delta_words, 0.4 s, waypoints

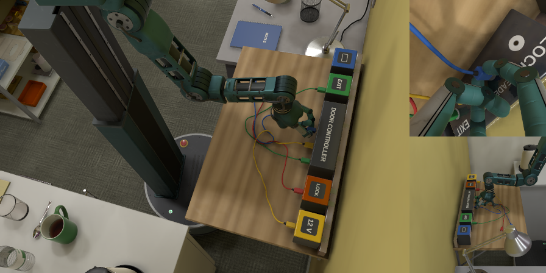R 161 1161 580, 58 80 -14, 78 -60 -19, 23, tips 0 29 107, 14 8 152, -12 7 151. Base. Camera 1207, -14 89 44, 99 16 0

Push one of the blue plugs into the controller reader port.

R right 12 near 4 tipaway 0 close 14t500500500i490494495m509495495 B500500500
